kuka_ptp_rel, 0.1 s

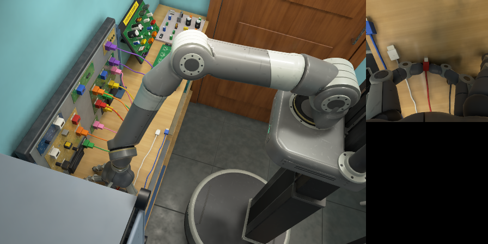R joints -12 78 17 82 -34 19 47, 594 281 803, 6 17 -98, 99 -17 3, 8, tips 0 -19 156, 30 121 160, 0 12 159, -30 122 159. Torso joints 988. Base. Camera 341 651 1946, 8 -56 -83, -95 -31 11

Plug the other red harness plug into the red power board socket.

PTP_REL {A1 -0.05, A2 -0.37, A3 -0.04, A4 0.39, A5 0.08, A6 -0.06, A7 0.12}
GRIP(0.0)
SET_thumb({thumb_x 0.0, thumb_y 1.0, thumb_z -0.4})
SET_index({index_x 0.0, index_y -2.7, index_z 1.9})
SET_middle({middle_x 0.0, middle_y -0.9, middle_z -0.5})
